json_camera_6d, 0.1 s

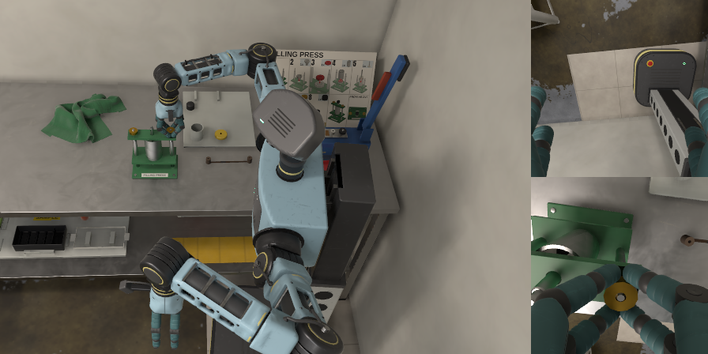R -312 -154 1705, -10 62 77, 97 -11 22, 1, tips 19 -7 131, 19 11 132, -19 8 132, -19 -7 131. L -204 289 1107, -10 62 78, 2 -78 63, 112, tips 19 66 131, 19 -66 131, -19 -66 131, -19 66 131. Base. Camera 1450, 10 -62 -78
{"right": {"position": [-0.312, -0.154, 1.705], "rotation": [-0.225, -0.773, 0.593, 0.969, -0.113, 0.220], "gripper": 0.001, "thumb": [0.019, -0.007, 0.131], "index": [0.019, 0.011, 0.132], "middle": [-0.019, 0.008, 0.132], "ring": [-0.019, -0.007, 0.131]}, "left": {"position": [-0.204, 0.289, 1.107], "rotation": [-0.995, -0.078, -0.068, 0.018, -0.780, 0.626], "gripper": 0.112, "thumb": [0.019, 0.066, 0.131], "index": [0.019, -0.066, 0.131], "middle": [-0.019, -0.066, 0.131], "ring": [-0.019, 0.066, 0.131]}, "base": [0.000, 0.000, 0.000]}

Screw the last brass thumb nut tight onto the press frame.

{"right": {"position": [-0.312, -0.155, 1.705], "rotation": [-0.221, -0.773, 0.594, 0.970, -0.111, 0.216], "gripper": 0.000, "thumb": [0.019, -0.002, 0.128], "index": [0.019, -0.001, 0.128], "middle": [-0.019, -0.001, 0.128], "ring": [-0.019, 0.001, 0.127]}, "left": {"position": [-0.204, 0.289, 1.107], "rotation": [-0.995, -0.079, -0.069, 0.018, -0.780, 0.625], "gripper": 0.112, "thumb": [0.019, 0.066, 0.131], "index": [0.019, -0.066, 0.131], "middle": [-0.019, -0.066, 0.131], "ring": [-0.019, 0.066, 0.131]}, "base": [0.000, 0.000, 0.000]}
